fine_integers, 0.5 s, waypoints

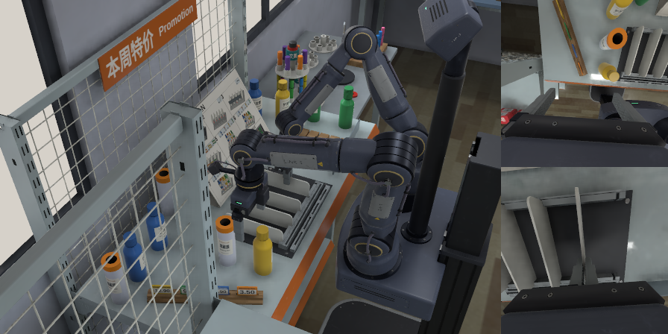R 406 -72 68, 0 0 -100, 0 -100 0, 3. L 335 346 291, 0 0 -100, 0 -100 0, 110. Base. Camera -113 1234 1278, 35 -69 -64, -90 -43 -2
40630,-7243,6786,31400,-40,-17,334,33500,34647,29083,31408,-2,-36,11000,0,0,0

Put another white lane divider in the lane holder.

40630,-7243,5986,31402,-50,-4,34,33508,34621,29084,31431,-6,-28,11000,2,6,0
